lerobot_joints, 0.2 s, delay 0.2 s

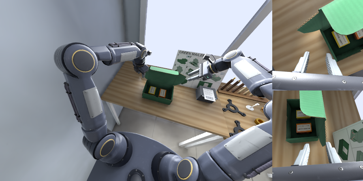R joints 17 40 27 61 -3 74 -89, 607 -183 1005, 13 56 -81, 99 -3 13, 40. L joints -14 27 -1 86 -25 58 -10, 552 155 979, 27 -3 -96, -52 -84 -12, 40. Torso joints 440. Base. Camera 45 24 1447, 58 20 -79, 32 -95 0
{"right_j1.pos": 17.5, "right_j2.pos": 39.8, "right_j3.pos": 26.8, "right_j4.pos": 60.6, "right_j5.pos": -2.7, "right_j6.pos": 74.2, "right_j7.pos": -88.8, "right_grip.pos": 36, "left_j1.pos": -14.4, "left_j2.pos": 27.3, "left_j3.pos": -0.5, "left_j4.pos": 85.9, "left_j5.pos": -24.9, "left_j6.pos": 57.5, "left_j7.pos": -9.6, "left_grip.pos": 37, "t1.pos": 440.2, "forward.pos": 0.0, "left.pos": 0.0, "turn_left.pos": 0.0}

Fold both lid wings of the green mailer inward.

{"right_j1.pos": 15.0, "right_j2.pos": 50.7, "right_j3.pos": 26.1, "right_j4.pos": 42.0, "right_j5.pos": -2.1, "right_j6.pos": 89.4, "right_j7.pos": -88.0, "right_grip.pos": 36, "left_j1.pos": -0.8, "left_j2.pos": 31.2, "left_j3.pos": 9.2, "left_j4.pos": 71.4, "left_j5.pos": -14.2, "left_j6.pos": 68.9, "left_j7.pos": -48.4, "left_grip.pos": 37, "t1.pos": 440.2, "forward.pos": -0.1, "left.pos": 0.0, "turn_left.pos": 0.0}
